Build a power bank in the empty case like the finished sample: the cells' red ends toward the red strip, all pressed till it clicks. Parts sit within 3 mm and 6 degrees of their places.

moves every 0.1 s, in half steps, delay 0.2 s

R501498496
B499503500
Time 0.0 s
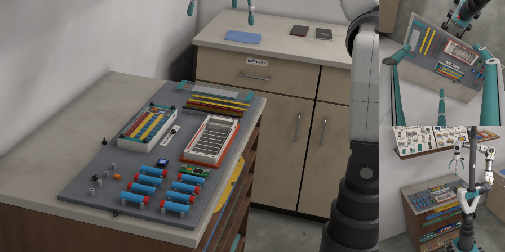C525 R533606653500600500468500405175t500404700i583548700m417548700e596550713

B497511500
B495523500
B492535500
R497496483 B489545500
B487553500
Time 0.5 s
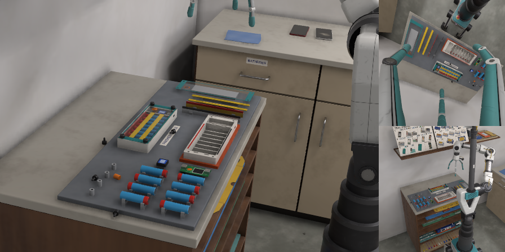C525 R533606648500600499468499405175t500404700i583548700m417548700e595549708

B486559500
B485563500
B484565500
B484565500
B484563500
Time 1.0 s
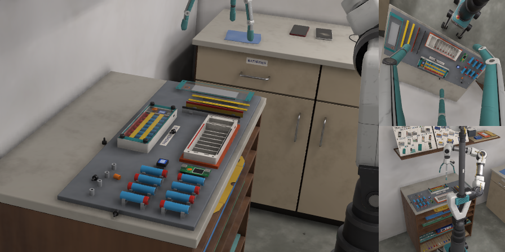C525 R529606615500600500468500405175t500404700i583548700m417548700e591549678

B485560500
B487554500
B489547500
B491538501
B493527501
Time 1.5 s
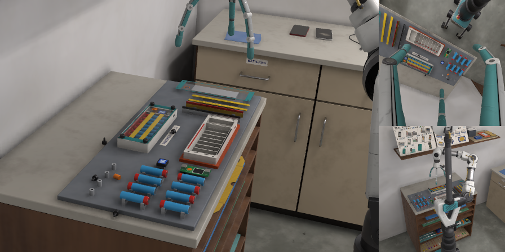C525 R526606582500600500468500405175t500404700i583548700m417548700e590550647

B496515500
hold
hold
hold
hold
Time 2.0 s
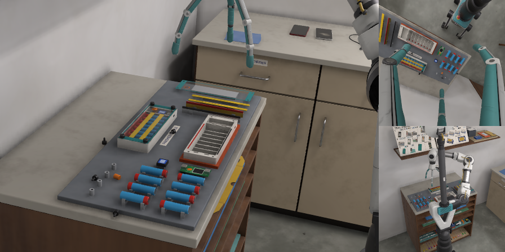C525 R525606572500600500468500405175t500404700i583548700m417548700e589550634

hold
hold
hold
hold
hold
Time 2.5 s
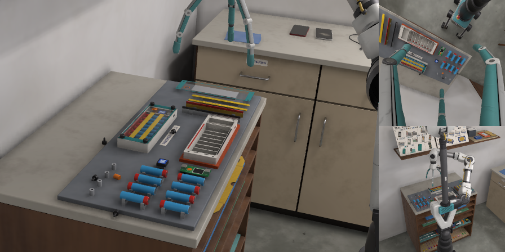C525 R525606573500600500468500405175t500404700i583548700m417548700e589550634

hold
R503508511t500504500i496498500m504498500
R504520527t500510500i491495500m508495500
R505538554t500512500i490494500m510494500
R504552574500498500500t500511500i491495500m510495500
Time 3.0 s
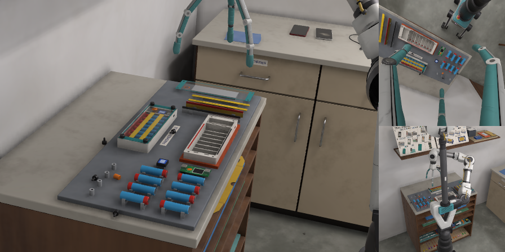C525 R525607574500600500468500405173t500407700i580546700m420546700e588550634

R504564591t500511500i491495500m510495500
R507572599t500511500i491495500m509495500
R507574605t500511500i491495500m509494500
R507576605500498500500t500511500i490494500m509494500e551560556
R505576606t500511500i490494500m509494500
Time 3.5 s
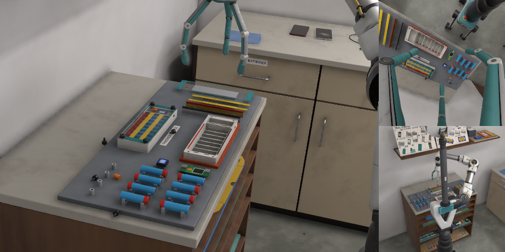C525 R526620592500600499469499405134t500427700i564537700m437537700e595559645

R507576605503498500500t500511500i490494500m510495500
R505576606503498500500t500511500i490494500m510495500
R504576605t500511500i490494500m510494500
R505576606t500512500i490494500m510494500
R505576606501498501500t500512500i490494500m510494500e543552528
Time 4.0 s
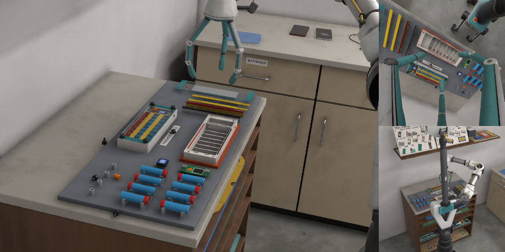C525 R527637617500600499470500405096t500446700i547527700m452528700e605572656

R507576605t500512500i490494500m510494500e541544522
R507576605t500512500i489494500m511494500e538542519
R507578602t500512500i489494500m511494500
R504578596501498501500t500513500i489494500m511494500
R506584581t500513500i489494500m511494500
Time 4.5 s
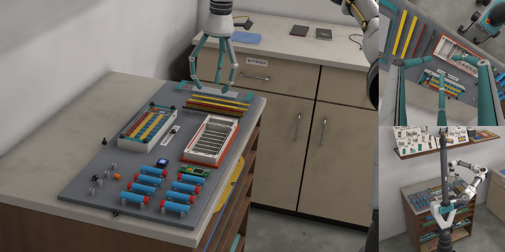C525 R529655641500600499471499404057t500467700i531518700m469518700e615583662

R503584561t500511500i489494500m511493500
R502574534i495497500m505497500
R501556513i495497500m505497500
R501532501t500506498i492495497m508496497
Rt500501500i498499500m503499500
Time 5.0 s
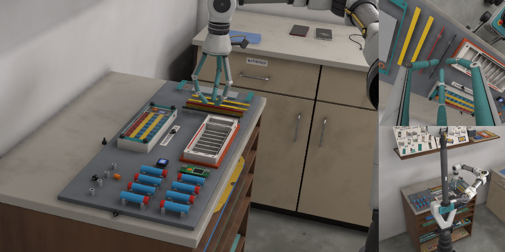C525 R529673656500600499472499404023t500484700i516509700m484509700e618592664

Rt500499500
R501498496
Rm499500500
hold
hold
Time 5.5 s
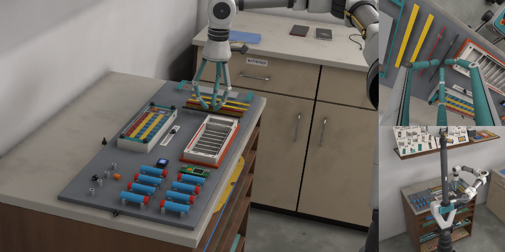C525 R529676656500600500472500404018t500485699i513508700m487508700e618593664

R501494496
hold
R503494494
R501496496
R501496496
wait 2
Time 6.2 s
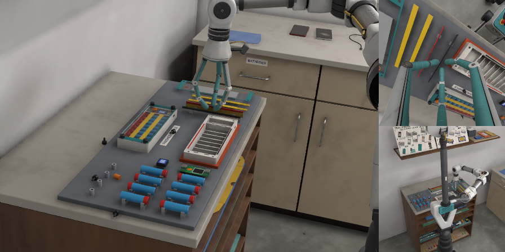C525 R529676656499600500472500404018t500485699i513508700m487508700e618593664

R501506499501500499500
R500516500
R500524500
R500524500
hold
hold
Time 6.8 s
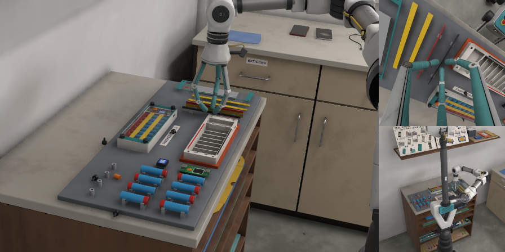C525 R529679656500600500472500404018t500485699i513508700m487508700e617594664

hold
R501498496
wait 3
Rt500504500i495497500m504497500
hold
Rt500504500i495497500m504498500
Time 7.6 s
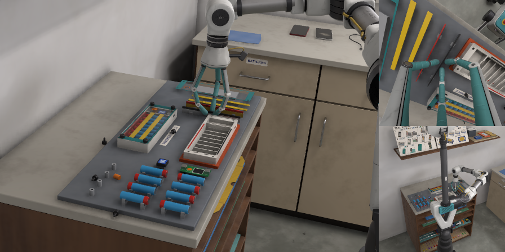C525 R529681656500600500472500404018t500485699i513508700m487508700e617595664

Rt500504500i495497500m505498500
Rt500504500i495497500m505498500
Rt500501500i495497499m504497500
Rt500501500i498498499m501499500
Rt500509497i489493495m510494495
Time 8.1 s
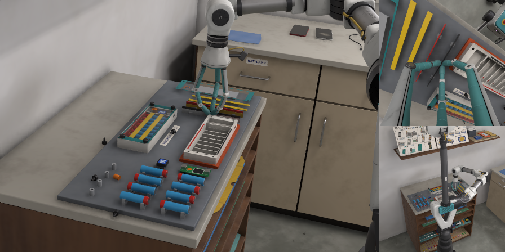C525 R529681656500600500472500404003t500491700i506504700m494504700e617595664

Rt500517493i480488490m519488490
Rt500521490i474484485m525485486
R501488499t500520491i475485486
R501470499
R502452490500492500500e503484497
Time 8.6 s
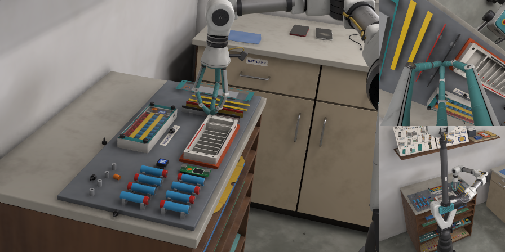C525 R529681656500600500472500404000t500493698i504503699m496503699e617595664

R503440475500480500500
R509446446499454499500
R513462415500424497500
R519480387500398497500
R519492370500382497500e477486494
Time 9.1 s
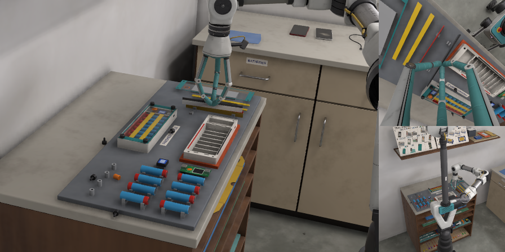C525 R530671651500600500489500401000t500493698i503503699m496503699e618591664

R521496366500376497500
R522496365500374497500
R521498372500382497500
R519500384499394499500e462488489
R516506410499418499500
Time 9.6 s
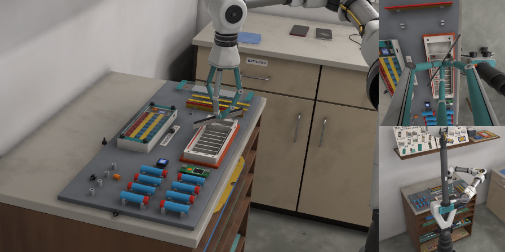C525 R534670623502600502571500430000t500493698i503503699m496503699e612588662

R512516441499446499500
R506520469500472500500
hold
R501504496
hold
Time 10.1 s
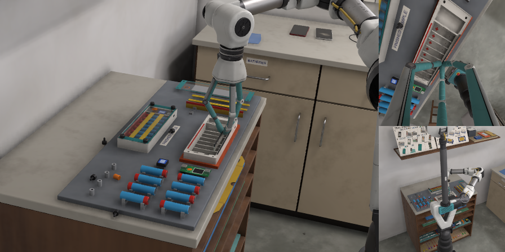C525 R536673608501600503596499472000t500493698i503503699m496503699e604586660

hold
R501502499
R501506499
R501510499
R501510499501500501500
R500506497
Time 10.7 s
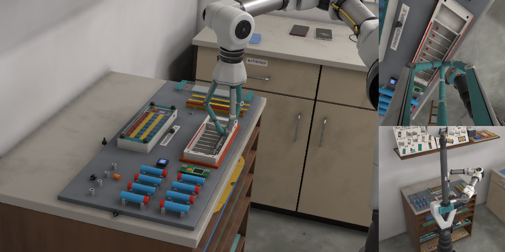C525 R536674608501600503596500472000t500493698i503503699m496503699e604587660

R500502494
hold
R502498493
R501500496499500501500
R503504497496500501500
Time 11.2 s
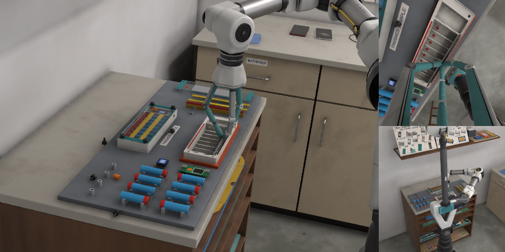C525 R536676608501600503596500472000t500493698i503503699m496503699e603587660

R504504499496500501500
R506502500496500501500
R504500499
R503500497
hold
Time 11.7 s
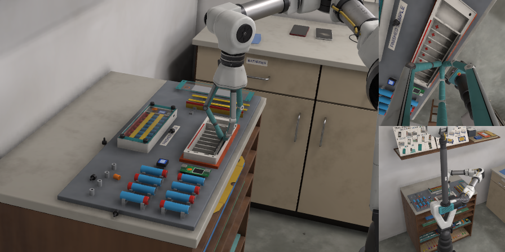C525 R536677608500600501596500472000t500493698i503503699m496503699e605589661

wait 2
Rt500514494i481488490m518489491
R501496499t500505498i493496497m506496497
R501494499t500499500i501500500m499500500
R501492499t500499500i501501500m499501500
R500488497t500499500i501501500m499501500
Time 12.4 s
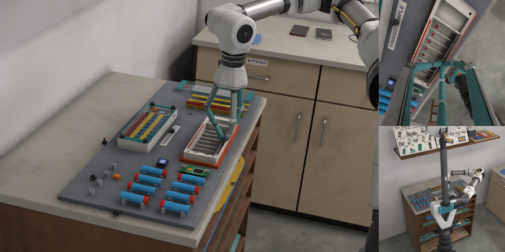C525 R537677608500600500596500472000t500493698i504503699m495503699e606589661

R500484497t500499500i502501500m499501500
Rt500495500i505503500m495502500
Rt500494500i506503500m495502500
Rt500496501i505502500m495502500
Rt500500501
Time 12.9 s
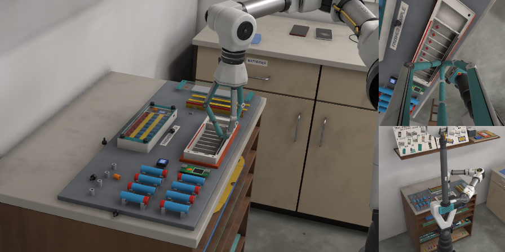C525 R536675608499600500596501472008t500489699i507506700m492506699e606589661

hold
R501496499t500499500i501500500m499500500
R503488503500496500500t500499500
R501478513500488500500
R498480541500466500500
R493488571500444500500
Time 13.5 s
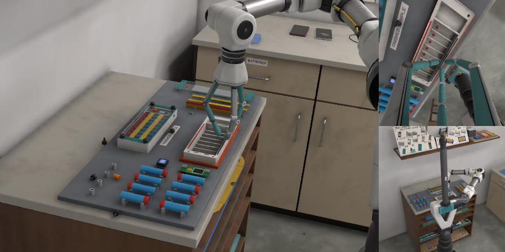C525 R537674608500600500596500473018t500485700i513508700m487507699e606588661

R492494605500418500500e558526517
R492498624500402500500e559528515
R490498637500392500500e554524512
R490498640500390500500e542524509
R489498641501388501500e534518506
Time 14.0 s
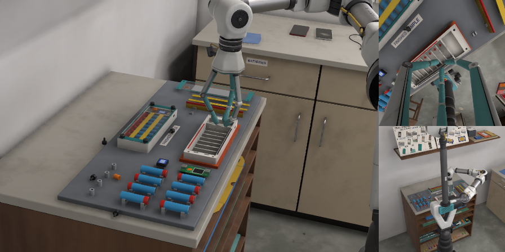C525 R535672625500600500599500517018t500485700i513508700m487507699e615592664

R490498637501390501500
R491500626501398501500
R492506607503412500500
R494516572503438500500
R499524540503464500500
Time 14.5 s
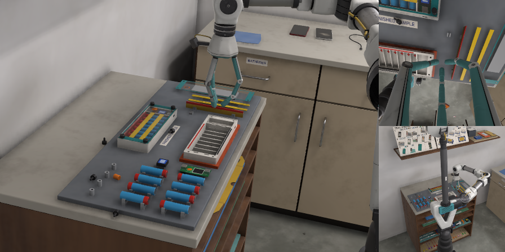C525 R533672656500600499555501584018t500485700i513508700m487507699e622596665

R500520514501484501500
hold
hold
hold
R501504496
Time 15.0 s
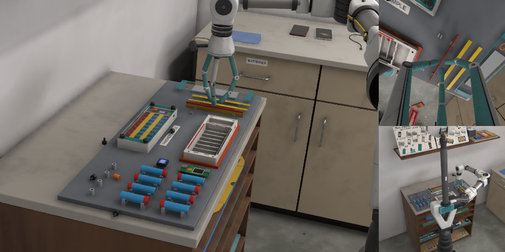C525 R532676666500600499528501596018t500485700i513508700m487507699e622598665

R500512497503500500500
R500520497
R500520497
R501512496
hold
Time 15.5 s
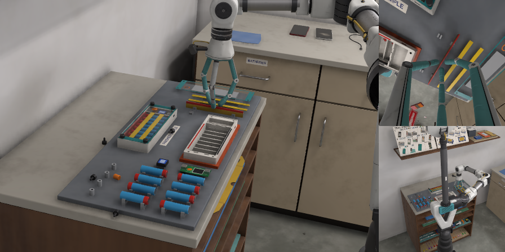C525 R532679666500600500528500596018t500485700i513508700m487507699e622598665

hold
hold
R501498499t500503500i497498500m502499500
Rt500505500i496497500m504498500
Rt500505500i496497500
Rt500505500i495497500m504498500
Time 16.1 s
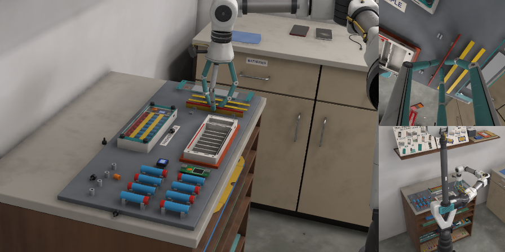C525 R532681666500600501528500596014t500487700i511507700m488507699e622599665

Rt500505500i495497500m504498500
Rt500501500i499500500m504498500
Rm504497500
Rm504497500
Rt500503499i498498499m501499499
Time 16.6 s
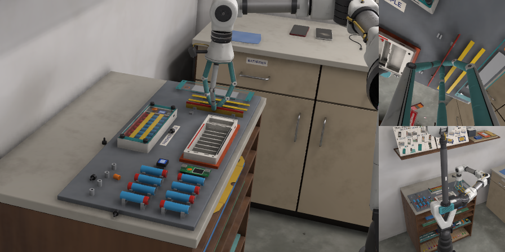C525 R532681666500600500528500596004t500491700i507505700m493505700e622599665

Rt500510496i488492495m510494495
Rt500518493i479487490m519488490
Rt500521491i475485487m524485487
R501494496m524485487
R501478496
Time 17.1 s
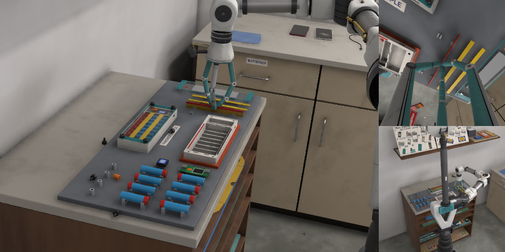C525 R532681666500600500528500596000t500493699i504503699m496503699e622599665

R500460494500498500500
R496444479500486500500
R492442457500466500500
R482454420500436497500e475476494
R474472389500408497500e459476492
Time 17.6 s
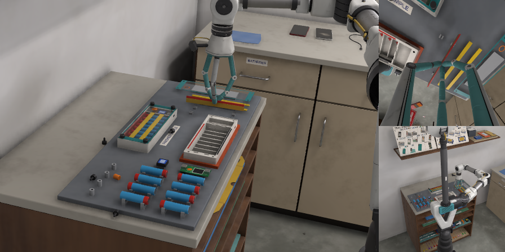C525 R532674665500600500523500597000t500494699i504503699m496503699e622598665

R470488365500390497500e441476488
R467496357500380497500e434484486
R469498352500378497500e428484483
R467498354500380497500e421486479
R470498365499390499500e424486476
